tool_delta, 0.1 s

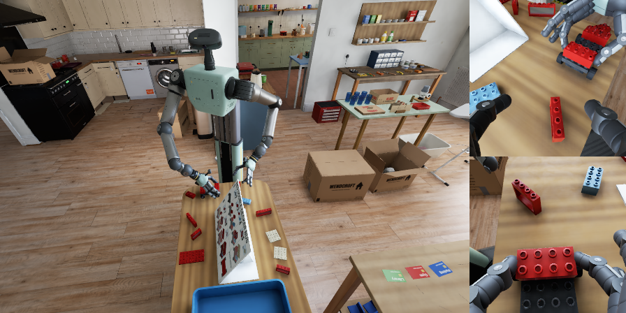R -153 1024 1006, 74 67 4, 8 -3 -100, 57, tips 0 -40 145, 23 78 145, 0 34 146, -23 78 145. L 2 984 1047, -64 55 -53, -62 4 78, 82, tips 0 51 145, 23 -100 132, 0 -49 147, -23 -98 133. Base. Camera 1883, -2 61 79, 100 3 0

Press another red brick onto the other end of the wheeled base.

R498500502500500500486t500529493i500500500m500458483r500500500 L500500500500500500501t500500500i500497497m500499500r500496496 B500500500
